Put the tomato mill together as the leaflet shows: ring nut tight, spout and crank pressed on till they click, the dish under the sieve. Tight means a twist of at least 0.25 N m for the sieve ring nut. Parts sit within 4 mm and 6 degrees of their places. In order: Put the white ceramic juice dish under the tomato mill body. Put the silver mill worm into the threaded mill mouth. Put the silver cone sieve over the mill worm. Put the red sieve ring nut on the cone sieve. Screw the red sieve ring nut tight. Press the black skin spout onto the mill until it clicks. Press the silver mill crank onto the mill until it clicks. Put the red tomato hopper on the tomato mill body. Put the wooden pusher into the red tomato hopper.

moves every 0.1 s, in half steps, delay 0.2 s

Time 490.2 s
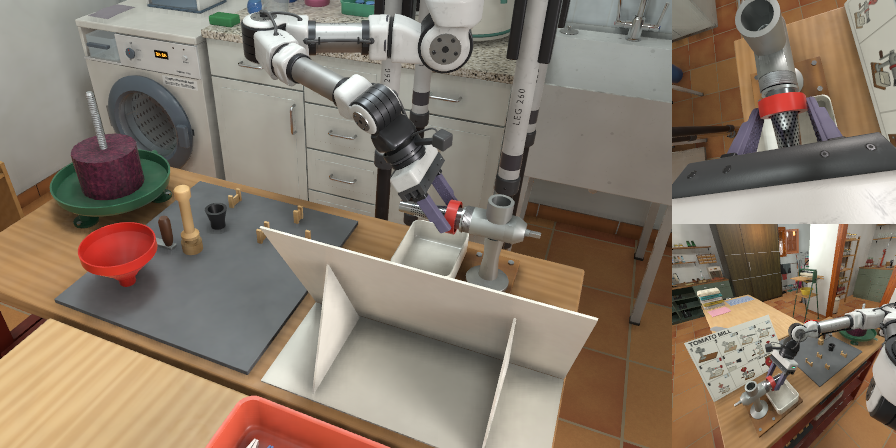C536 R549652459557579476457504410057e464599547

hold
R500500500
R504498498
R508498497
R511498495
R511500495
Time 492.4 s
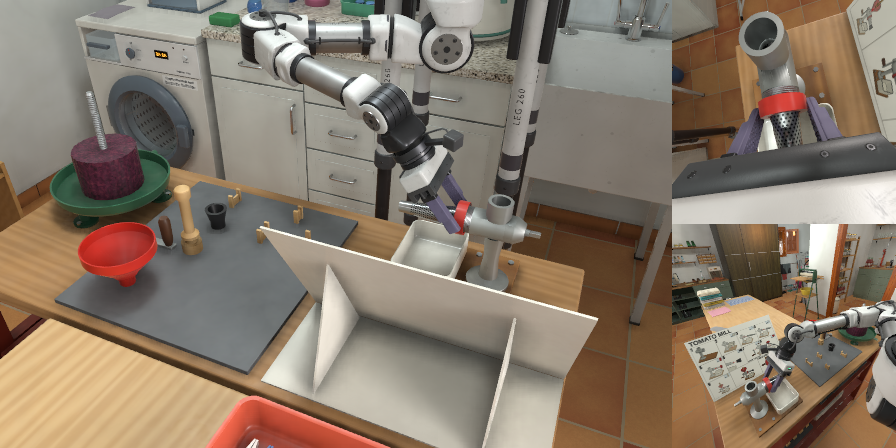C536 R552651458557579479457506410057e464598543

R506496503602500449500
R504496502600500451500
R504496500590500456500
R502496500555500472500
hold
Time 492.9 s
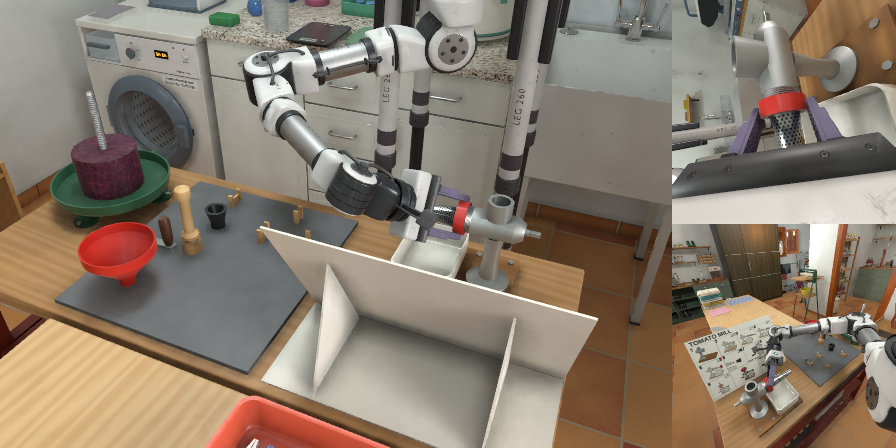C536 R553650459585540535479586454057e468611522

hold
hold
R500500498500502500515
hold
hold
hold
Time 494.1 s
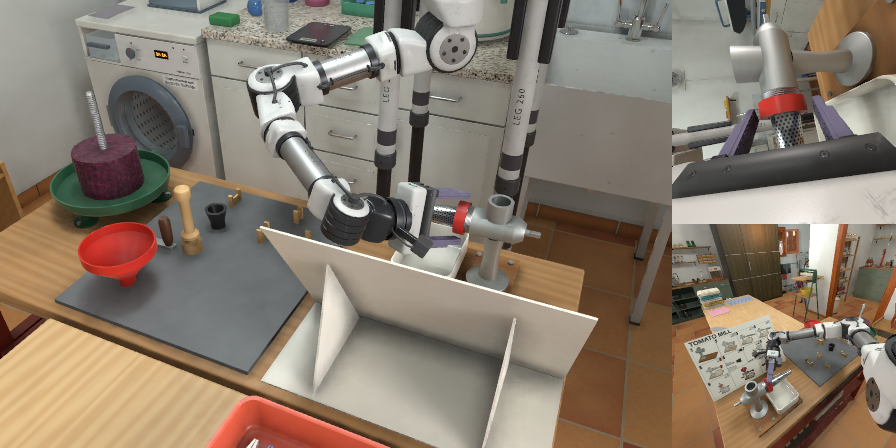C536 R553650459587531539483592464072e469616518

R496502496396500551500
R499500494402500549500
R498498496426500536460
R500498498462500516460
R498500500490502503460
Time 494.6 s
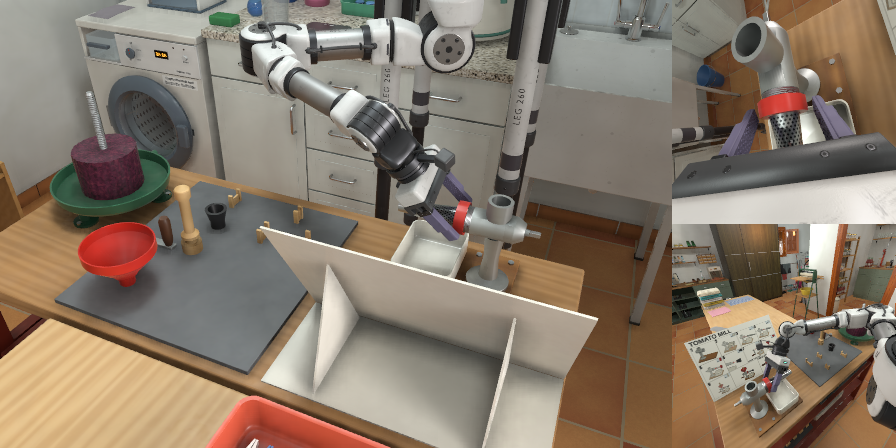C536 R552651458563577490459522412072e464600538

R498502500
hold
R502500500500500500460
R502500500500500500490
R502500500500500500490
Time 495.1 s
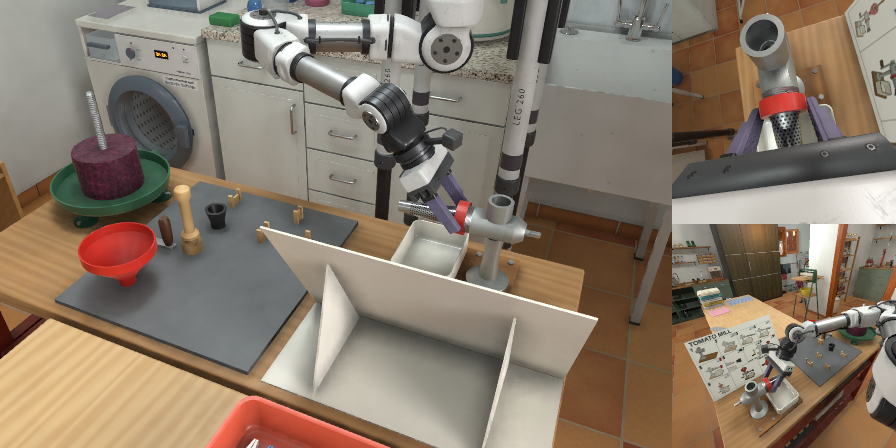C536 R552651457557578476457504410058e464597543

R502502500521500490490
R502502502557500474500
R504502504587500460500
R503500506602500451500
R504500504602500451500
R504498504598500453500
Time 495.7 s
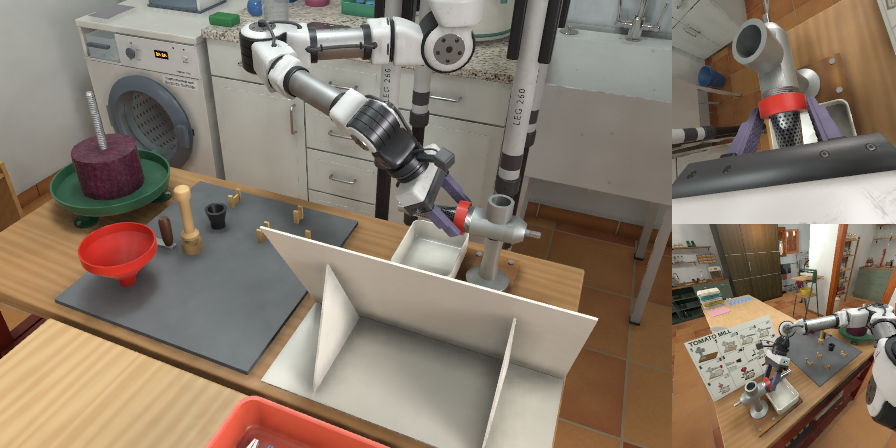C536 R552651458567575496459532414057e465602533

R502498504574500464514
R500500502538498482500
hold
hold
hold
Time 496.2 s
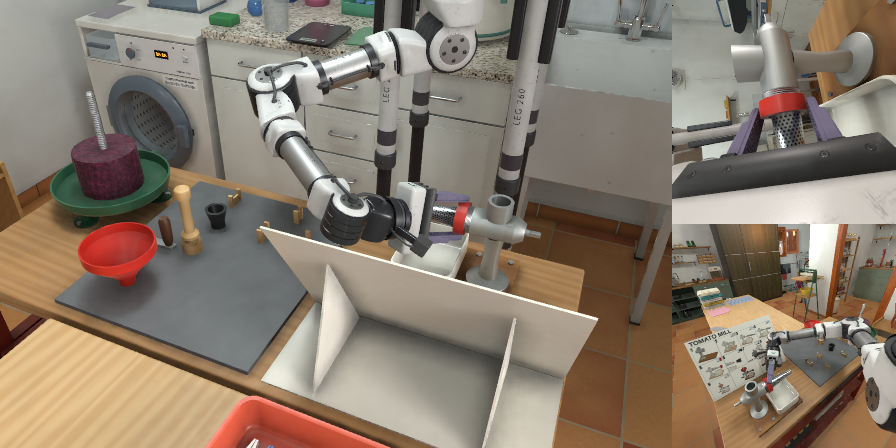C536 R553650459587527540486594468060e469617518

hold
R500502500481502510500
R500502500445502526500
R500502498415500543500
R498502496398500551500
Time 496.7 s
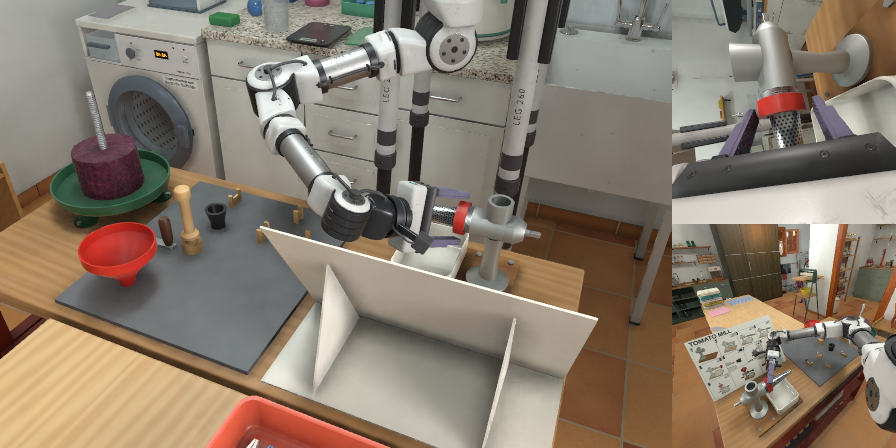C536 R553651459586535537481589459071e469616518

R499502494396500551500
R496500496400500547500
R498498498426500534460
R500498498464500516460
R500500498491500505460
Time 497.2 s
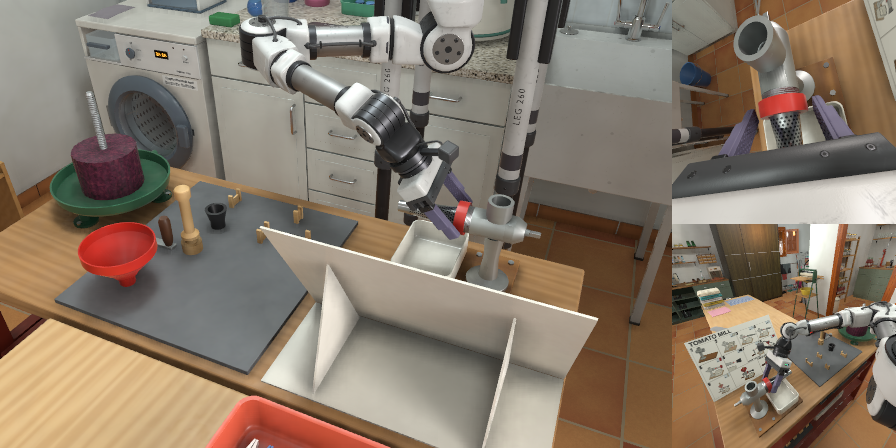C536 R553651458560578484458513410071e464599538

R498502498
R500502502500500500460
R500502502500500500490
R500502502521500490490
R500502504557500472490
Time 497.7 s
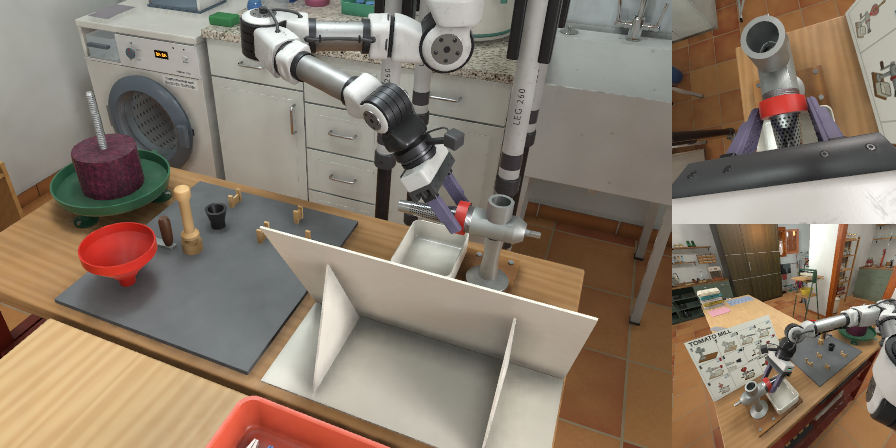C536 R553651457557579476457503410058e464596543

R501502506587500458500
R501502506602500451500
R501500506604500451500
R501500506600498455500
R500500504574498466513
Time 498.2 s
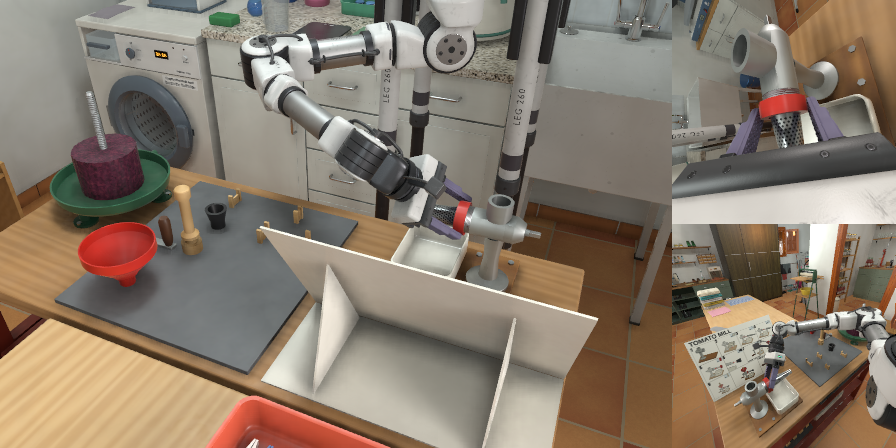C536 R553650458579557521469567433058e466605528

R500500504538498484500
hold
hold
R500502500500500500500
hold
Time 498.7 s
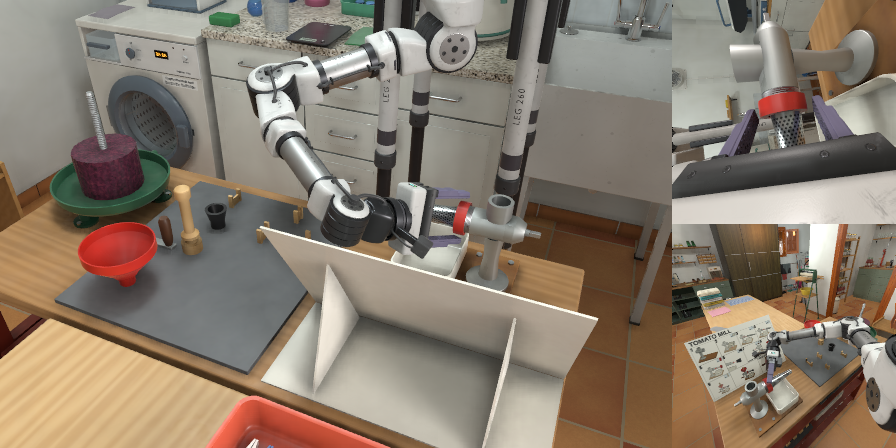C536 R553650459587527541486594468071e469616517

R500500500481500510500
R500502498445500526500
R498502498413500540500
R498502498398502549500
R496502496396502551500
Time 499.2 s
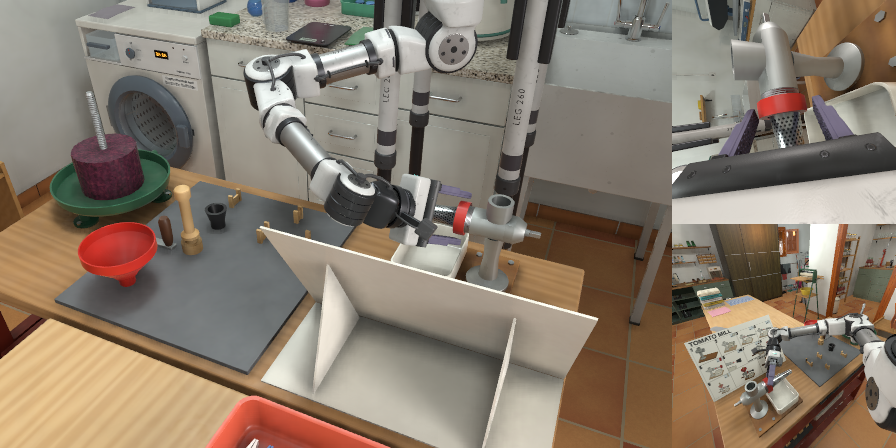C536 R553651459583546531475581446071e468613520

R497502494402500549500
R498498496426500536460
R500496498462500516460
R500500498490500503460
R498502498500500500460
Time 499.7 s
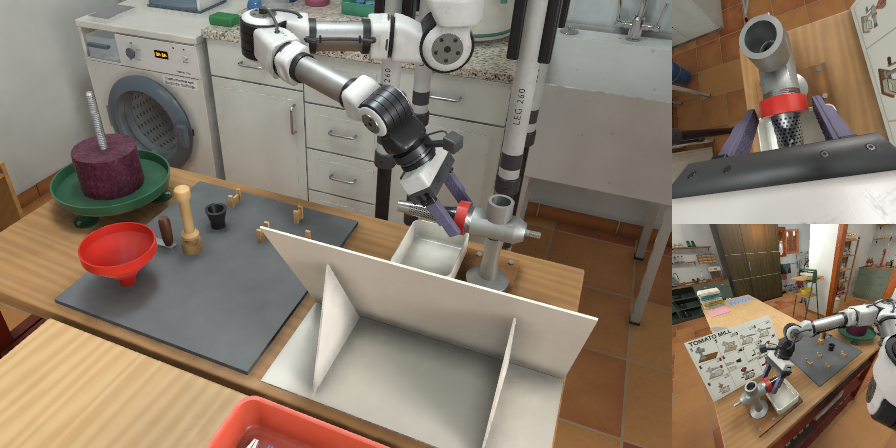C536 R553651458557579477458505410071e464596541

R500502502502500500460
R500502502502500500490
R500504502521500490490
R502504504557500474490
R501502506587500460500
R501502506602500451500
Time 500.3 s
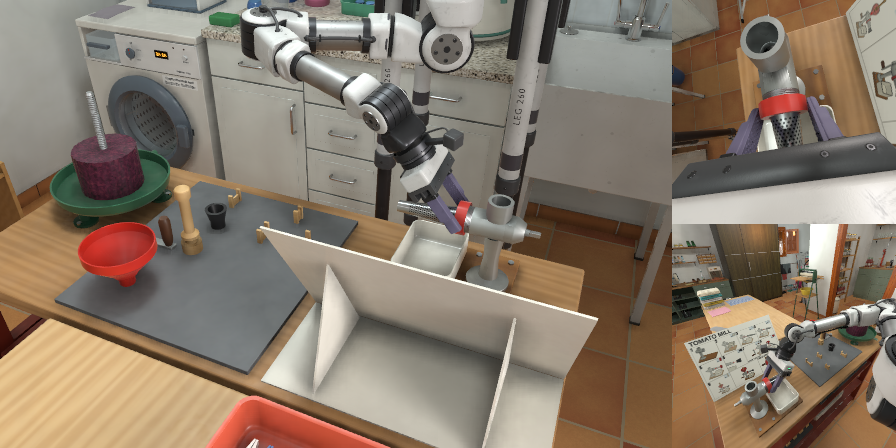C536 R553651457559578480458508410058e464597542

R501500506604500451500
R501500506600500453500
R502500504576498464513
R500502504538498484500
R500502504510498497500
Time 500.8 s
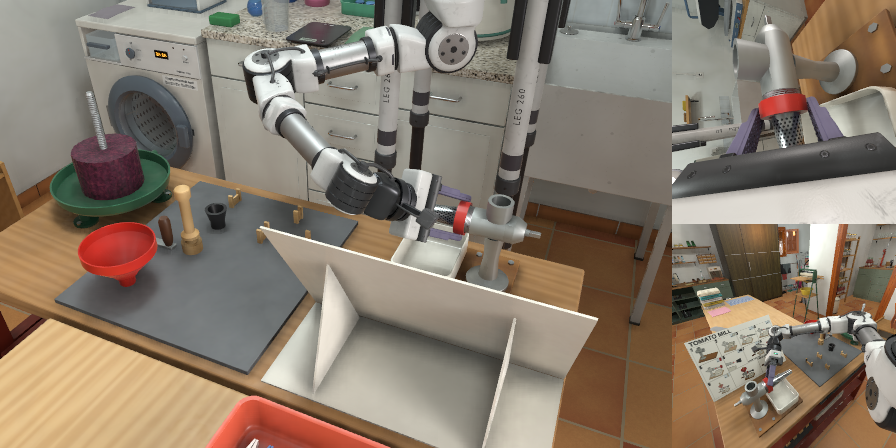C536 R553650458585540534479586453058e468612520

hold
R500500500481500510500
R500504498445502526500
R498504498413500542500e477428560
R498502496398500551500
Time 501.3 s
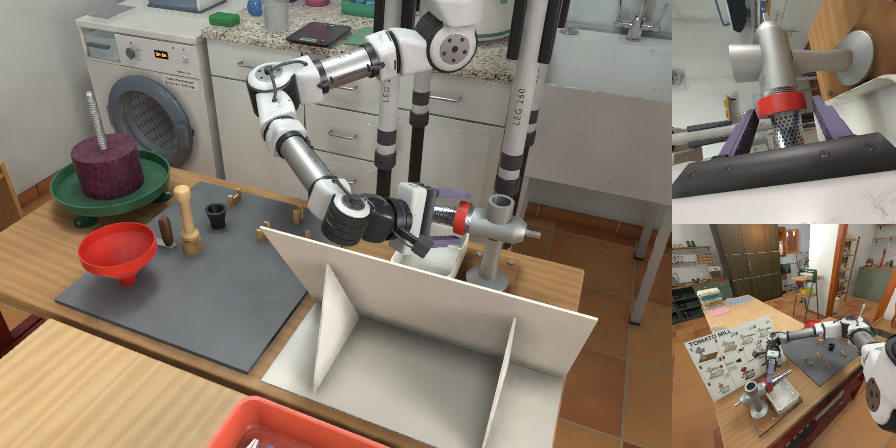C536 R553650459587531539484592464071e469615518

R498500496396500551500
R497500494402500547500
R498498496426500534460
R500498498462500516460
R500500498489502505460
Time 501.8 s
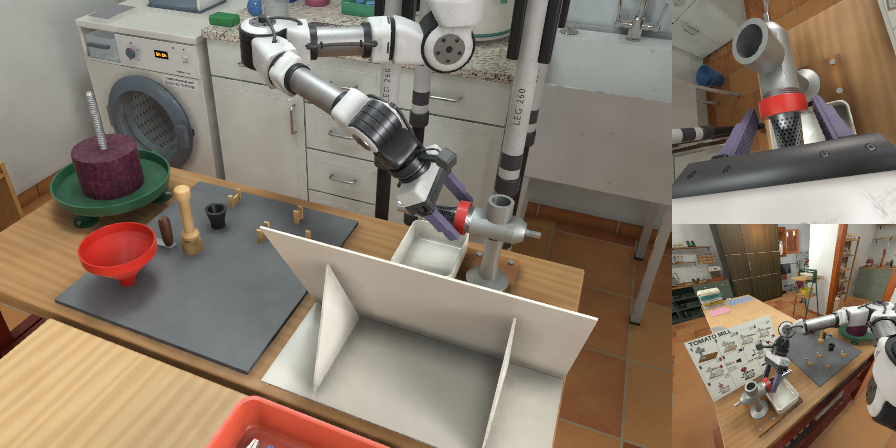C536 R553651458563577490458522412071e465597537

R498502498500502500460
R500502502502500500490
R500502502502500500490
R500502502521500490490
R500502504557500472500
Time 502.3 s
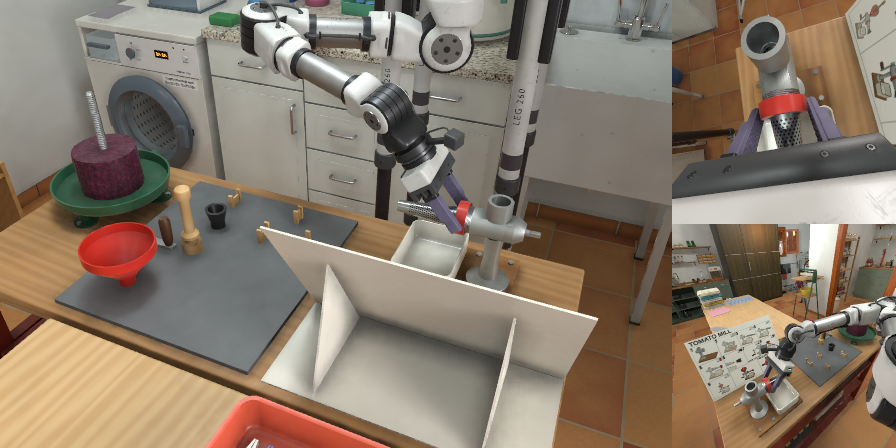C536 R553651457557579476458503410057e465594542

R501502506587500460500
R501502506602500451500
R501500506604500451500
R501498506600500453500
R500500504576498466500
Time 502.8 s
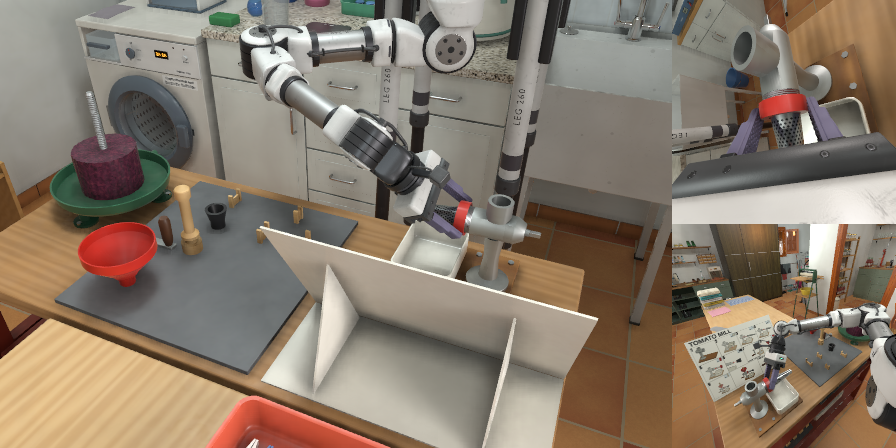C536 R553651458576563515466559426057e466603528

R500500504538498482500
hold
R498502504502500500500
hold
R500500500500500500500
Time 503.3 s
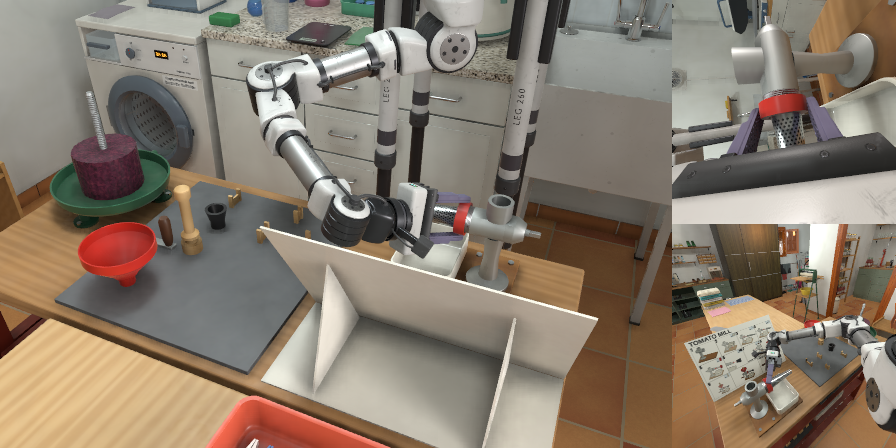C536 R553650458588527540486594468057e469615517

hold
hold
hold
R500500500500500500514
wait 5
R500498500487500507500
R500502500453500525500
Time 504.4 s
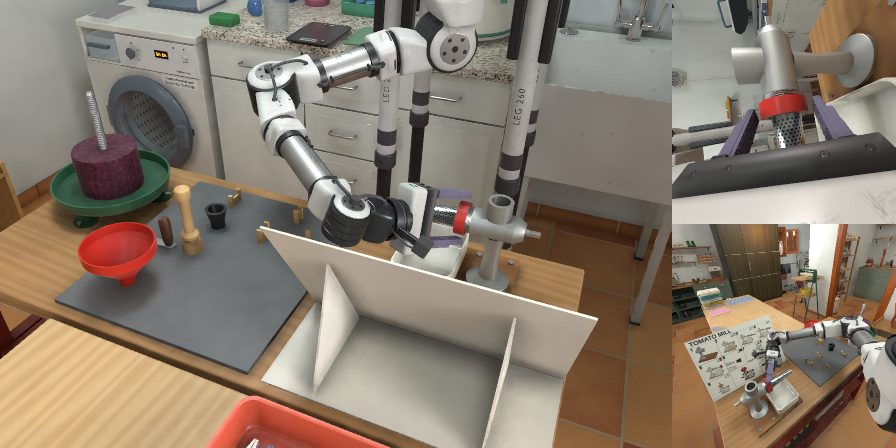C536 R553650458588527540486594468071e469615517

R498504500421500539500
R498504498402500549500
R496504496396500551500
R496502496400500549500
R498500498417500539460
